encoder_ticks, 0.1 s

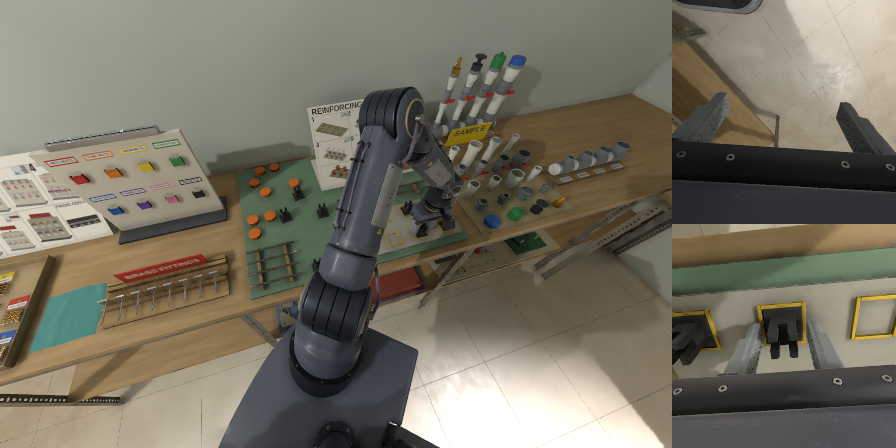R joints 85 33 -32 95 36 42 -85, -68 -625 45, 1 -1 -100, 75 66 0, 44. L joints 15 -5 -3 113 -21 66 -11, 315 363 263, 0 0 -100, 0 100 0, 110. Torso joints 521. Base. Head -66 54. Camera 0 -67 745, 24 -53 -81, -91 -41 0
3015,2418,1686,3124,2462,2531,1079,44,2221,1996,2011,3335,1809,2804,1925,110,521,0,0,2048,1300,2667

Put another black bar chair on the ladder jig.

3013,2414,1683,3124,2459,2535,1082,44,2221,1996,2011,3334,1809,2804,1925,110,521,0,0,2048,1300,2667
